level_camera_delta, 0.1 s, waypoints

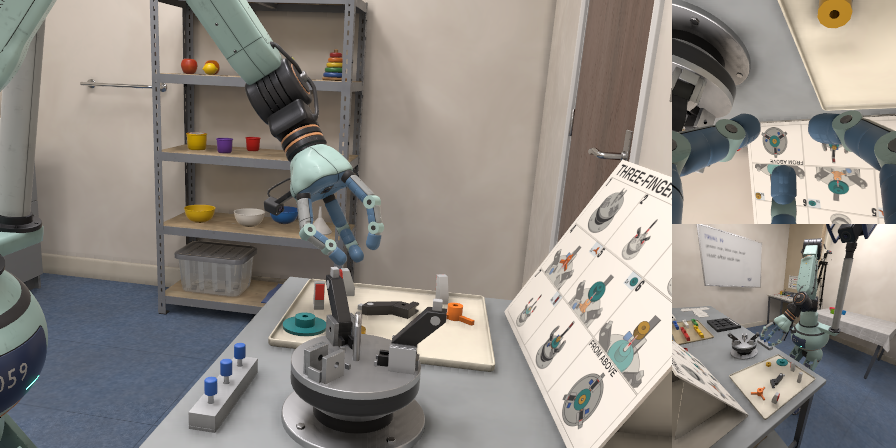R 35 225 788, 46 79 -41, 80 -17 57, 36, tips 0 -26 147, 23 13 147, -23 13 147. Base. Camera 372, 1 24 97, 100 -4 0

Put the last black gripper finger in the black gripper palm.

R520517542507471492500 B500500500
